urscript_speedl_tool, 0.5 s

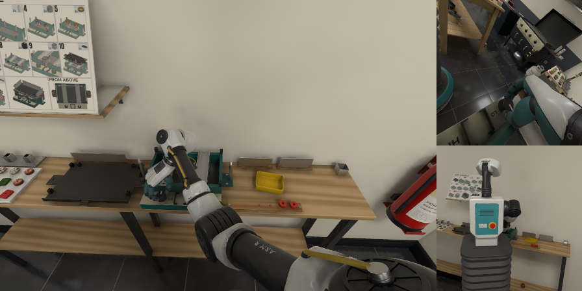R -203 597 418, -5 100 -6, -85 -7 -52, 25, tips 11 27 124, 23 66 125, 8 69 126, -10 43 55, -22 42 50. Base. Head -28 40. Camera 662, 0 65 76, 100 -1 0

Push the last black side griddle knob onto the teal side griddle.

speedl(in_tool([0.002, 0.000, 0.018, 0.00, 0.00, 0.00]), a=5)
rq_move(227)
set_thumb([0.010, 0.026, -0.021])
set_index([-0.001, -0.013, -0.006])
set_middle([-0.001, -0.017, -0.012])
set_ring([0.000, 0.000, 0.000])
set_little([0.000, 0.000, 0.000])
set_base([0.000, 0.000, 0.000])
set_head([0.00, 0.00])
